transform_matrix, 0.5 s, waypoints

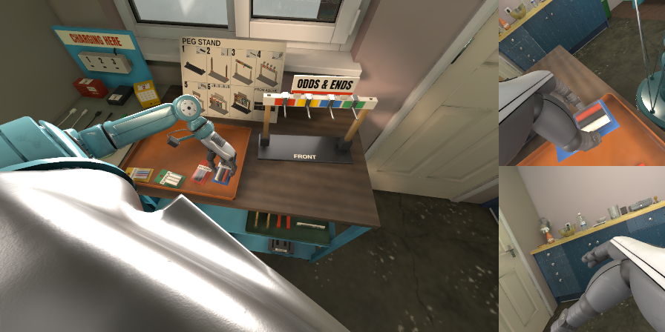R 233 -493 101, 93 16 -34, 25 -93 25, 96, tips 15 -12 123, 21 106 124, 4 106 125. L 326 323 72, -18 -6 -98, -38 93 1, 26, tips 15 -18 124, 15 -73 125, 6 -44 67. Base. Head 38 55. Camera 108 44 603, 45 35 -82, 62 -79 0
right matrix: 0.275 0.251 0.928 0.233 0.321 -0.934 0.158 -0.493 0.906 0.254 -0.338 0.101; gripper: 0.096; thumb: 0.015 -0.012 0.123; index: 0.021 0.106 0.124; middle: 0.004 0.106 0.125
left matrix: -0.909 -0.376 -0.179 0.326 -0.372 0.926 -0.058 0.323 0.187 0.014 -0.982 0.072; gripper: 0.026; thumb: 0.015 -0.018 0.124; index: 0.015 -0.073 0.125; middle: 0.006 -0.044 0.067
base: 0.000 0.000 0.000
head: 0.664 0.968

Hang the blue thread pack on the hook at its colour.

right matrix: 0.275 0.251 0.928 0.232 0.321 -0.934 0.158 -0.493 0.906 0.254 -0.338 0.100
left matrix: -0.846 -0.439 0.303 0.422 -0.388 0.897 0.213 0.231 -0.365 0.063 -0.929 0.108; gripper: 0.010; thumb: 0.015 -0.023 0.124; index: 0.015 -0.068 0.124
head: 0.662 0.967
